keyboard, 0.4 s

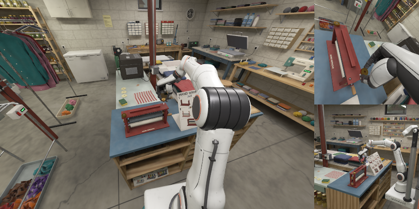R 47 447 638, 1 100 -3, -89 2 45, 12, tips 21 42 176, 22 87 178, 9 64 89, -15 61 79, -31 60 72. Base. Camera 676, 0 62 78, 100 0 0

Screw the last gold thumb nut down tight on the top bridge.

> d1 f1 w1 x12 thumb 2 0 0
